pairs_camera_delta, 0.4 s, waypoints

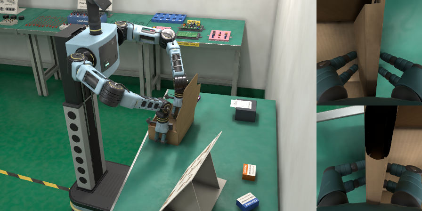R 26 190 1948, 2 86 51, 37 -48 79, 5, tips 19 -8 106, 19 14 106, -19 13 106, -19 -8 106. L 123 60 2133, 3 84 54, 40 -50 77, 44, tips 19 29 116, 19 -31 121, -19 -33 126, -19 27 117. Base. Camera 1193, -2 -85 -53

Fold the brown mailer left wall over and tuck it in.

R: position x=-2 y=+14 z=+8 rotation rx=-0.3 ry=-0.1 rz=+0.6 grip=-4 thumb thumb_x=+0 thumb_y=+3 thumb_z=-1 index index_x=+0 index_y=-2 index_z=+0 middle middle_x=+0 middle_y=-2 middle_z=+0 ring ring_x=+0 ring_y=+3 ring_z=-1 | L: position x=+2 y=+1 z=+1 rotation rx=+0.4 ry=-0.1 rz=+0.1 grip=-19 thumb thumb_x=+0 thumb_y=-3 thumb_z=-3 index index_x=+0 index_y=+6 index_z=-5 middle middle_x=+0 middle_y=+7 middle_z=-5 ring ring_x=+0 ring_y=-4 ring_z=-3 | base forward=+0 left=+0 turn_left=+0.0
